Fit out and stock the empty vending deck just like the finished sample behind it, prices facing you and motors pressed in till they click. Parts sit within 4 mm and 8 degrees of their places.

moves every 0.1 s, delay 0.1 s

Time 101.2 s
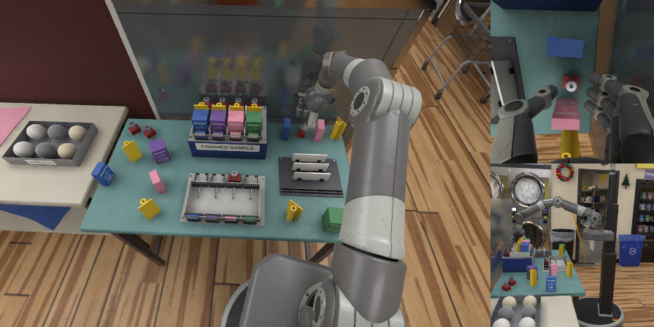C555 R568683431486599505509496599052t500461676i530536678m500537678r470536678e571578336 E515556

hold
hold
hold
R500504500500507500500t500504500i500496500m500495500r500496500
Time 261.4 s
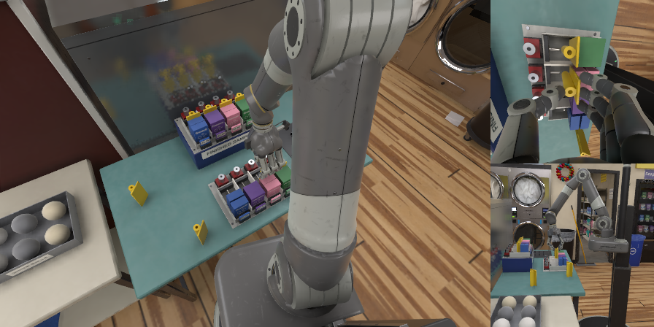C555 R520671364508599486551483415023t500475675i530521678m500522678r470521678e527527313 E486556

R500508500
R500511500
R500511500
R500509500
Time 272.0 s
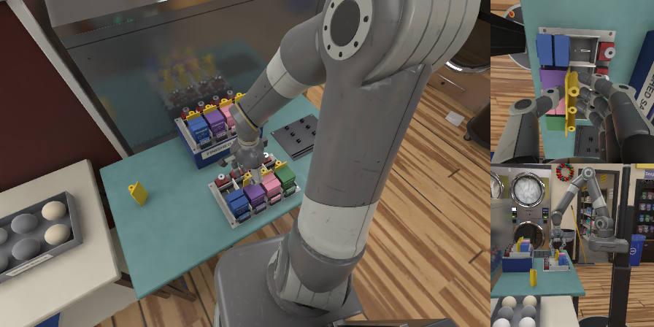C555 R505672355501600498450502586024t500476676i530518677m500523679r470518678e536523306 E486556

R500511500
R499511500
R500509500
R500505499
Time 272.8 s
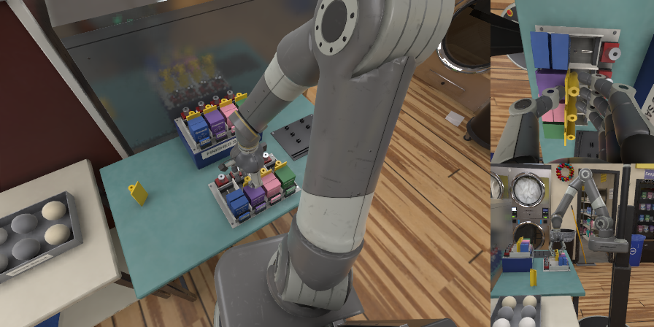C555 R505678355501600498450502586024t500476676i530518677m500523679r470518678e536526312 E486556

R500501500t500503499m500494498
Rt500501500m500498500
Rt500499500i500501500m500501500r500501500
R500499500t500498500i500503500m500502500r500503500
R500492500t500496500i500504500m500503500r500504500
R500483500t500495500i500505500m500504500r500505500
R499478499t500488500i500513500m500510499r500513500
R496479499500499500500t500487500i500515501m500512499r500516501
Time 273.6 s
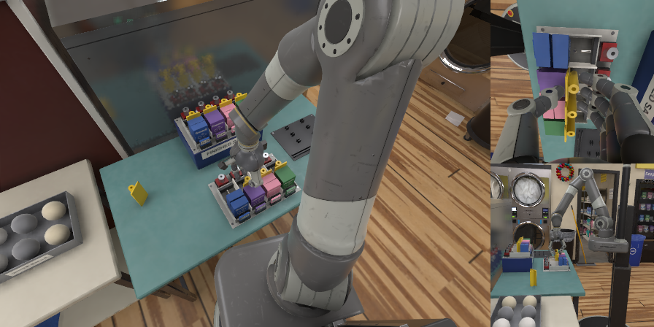C556 R505674355501600498450502586030t500473676i530522677m500526679r470522678e536524308 E486556

R485486499500497500500i500513500r500513500
R475493499499495499500
R464496498499492499500t500498500i500503500m500501500
R456497496499490500500r500501500
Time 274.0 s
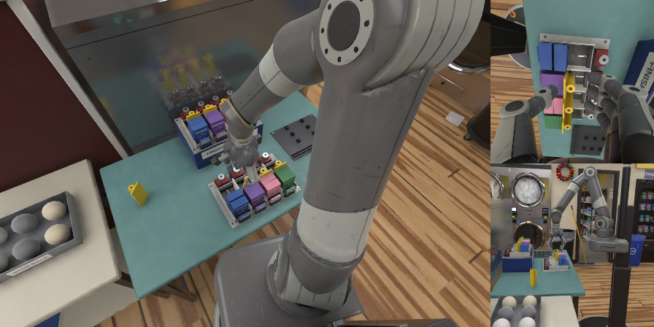C555 R499667355501600498446502584053t500461676i530536678m500538678r470536678e534522304 E486556

R450498495499488500500
R447500495499488500500
R446500495500488500500e483511521
R446499495500487500500
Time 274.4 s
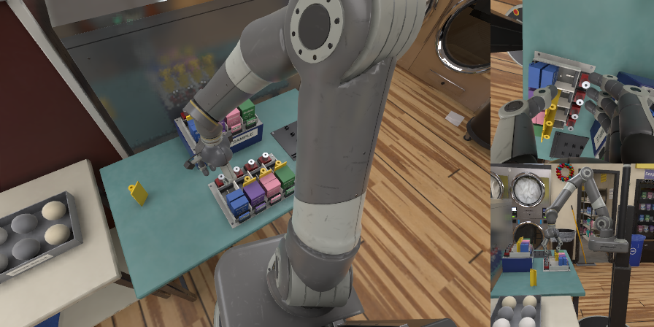C555 R478666353503600497433504574054t500460676i530537678m500537678r470537678e527525310 E486556

R446499495500487500500
R446500495500488500500
R446499495499488500500
R446499495499488500500
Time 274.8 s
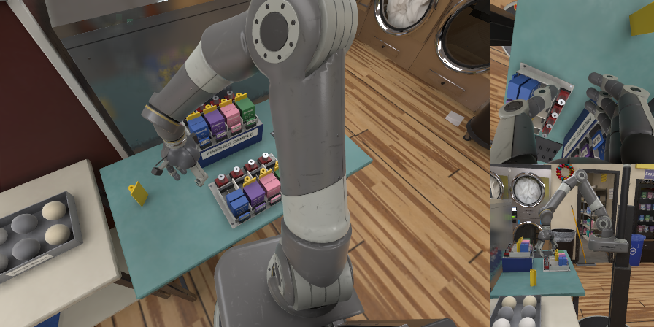C555 R454666350504600498420505559054t500460676i530537678m500537678r470537678e517532319 E486556

R446499495500488500500
R446500495500487500500
R447499495500487500500
R448499495500488500500
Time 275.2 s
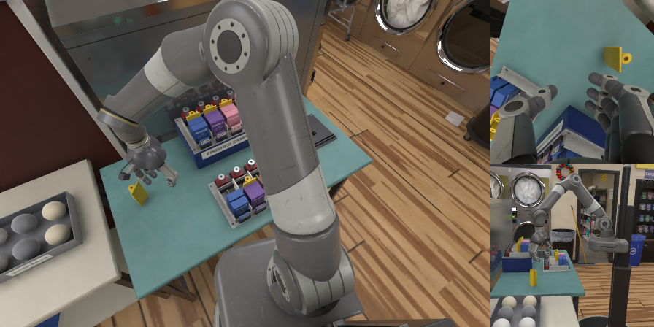C555 R430666348506600497410507543054t500460676i530537678m500537678r470537678e503540325 E486556

R453501495500490501500
R459503496500491501500e474522506
R468504497501492500500
R476506498501494500500
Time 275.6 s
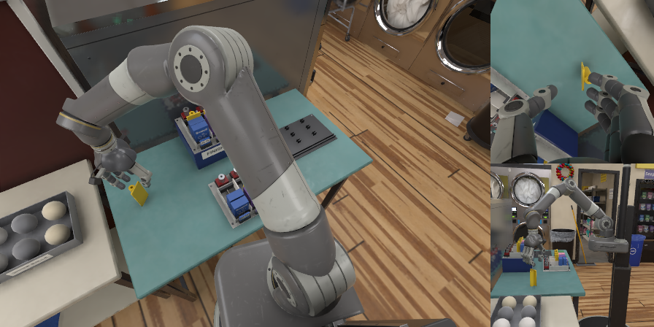C555 R409666346507600498404507528054t500460676i530537678m500537678r470537678e489550328 E486556

R486509499500497501500
R496511500
R501508501
R501503500
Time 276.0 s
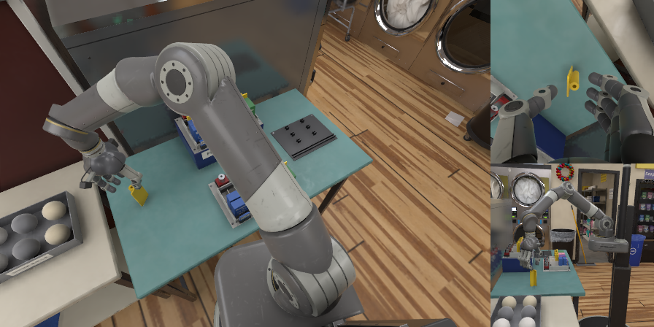C555 R402670346507600498403507522054t500460676i530537678m500537678r470537678e483556329 E486556

hold
hold
hold
R500500500
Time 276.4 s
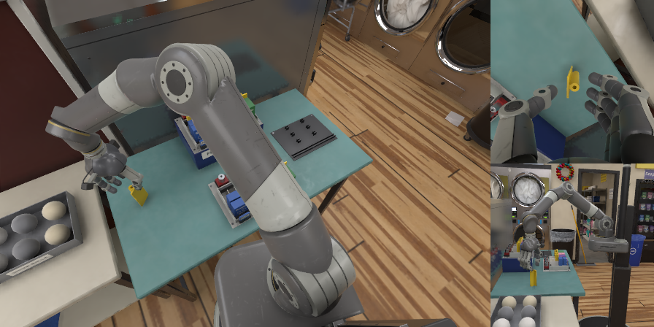C555 R402671346507600498403507522054t500460676i530537678m500537678r470537678e483556329 E486556

R500501500t500505500i500496500m500495500r500496500
R500504502t500513500i500488500m500487500r500488500
R500507505i500488500
R500511504t500513500i500488500m500487500r500488500
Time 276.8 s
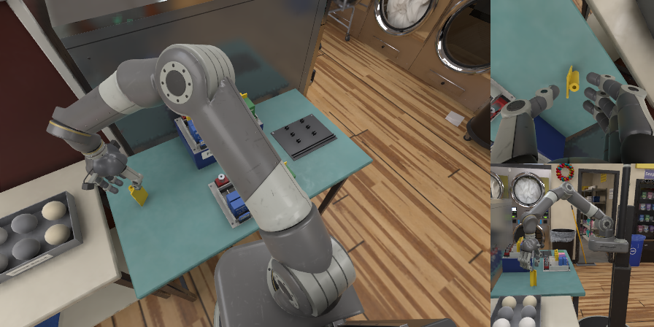C555 R402672346507600498403507522040t500466676i530531678m500530679r470531678e483556330 E486556

R501513502t500503499i500499500m500498499r500499500
R501512501t500508497i500497499m500495498r500496499
R500511501t500501500i500499500m500499500r500499500
R500508500t500507498i500496499m500496499r500496499
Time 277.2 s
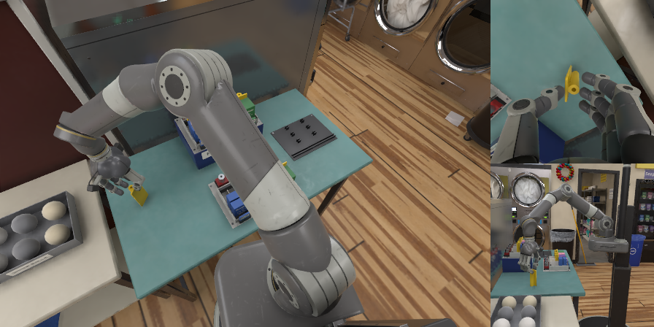C555 R402677347507600498403507522024t500475675i530525678m500523677r470525678e482559331 E486556

R500505500t500511497i500494499m500493499r500494499
Rt500515495i500493498m500490497r500493498
hold
Ri500496499m500488497r500496499
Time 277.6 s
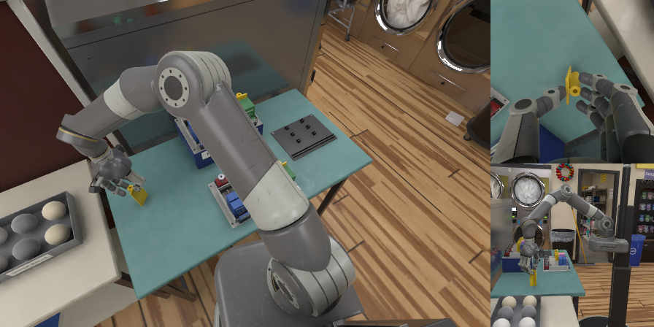C555 R402679348507600498403507522022t500478675i530519677m500524678r470519677e481560331 E486556

Rm500486496
R500499499t500509497
R500492499
R501484500t500506499i500501501m500487497r500501501
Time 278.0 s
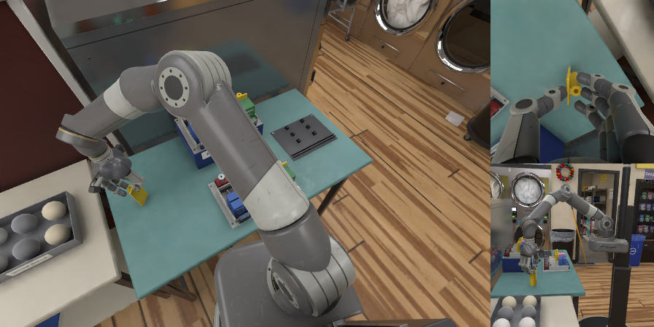C555 R402679347507600498403507522022t500480674i530516676m500525679r470516676e481560331 E486556

R506481500501501500500t500501500i500503501m500489497r500504501
R513483500500503500500t500500501i500504501m500490497
R523484501500506500500t500501500m500492498r500504501
R534485501500509500500t500503499m500491498r500502501e528477498
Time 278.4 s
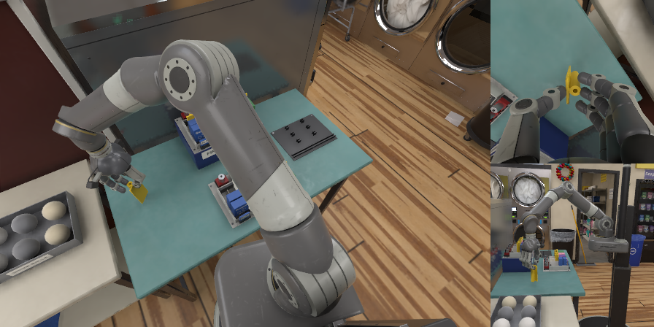C555 R406671347506600499403506525023t500477676i530518677m500524678r470519677e485555330 E486556

R544485501500512500500t500505498
R549485501500513500500i500499500r500499500
R551485501500514500500t500506498m500491497
R552485500499514500500t500506498
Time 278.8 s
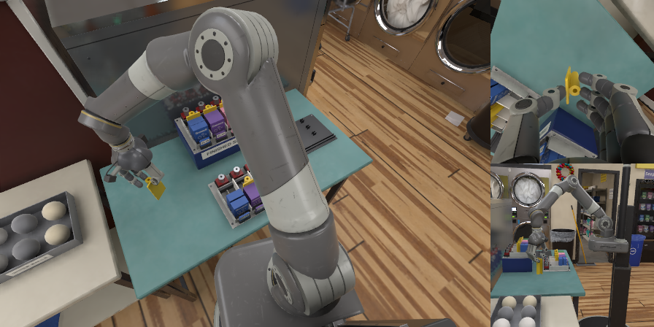C555 R423666348505600499408505540023t500477676i530520677m500524679r470520677e499543326 E486556

R552485501499514500500
R552485501500514500500i500499500m500490497r500499500
R552486501500514500500
R552486501500514500500
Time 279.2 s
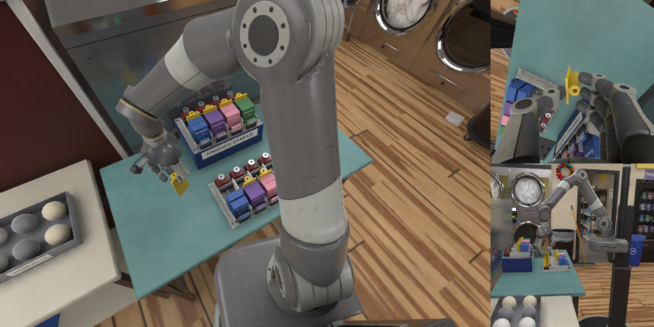C555 R449658348503600498421504561022t500478676i530518677m500523679r470519677e515530316 E486556

R552485501499514500500m500491497
R551485501499514499500t500505499
R549487501500513499500i500501501m500492498
R545489501500512500500t500504499r500501500
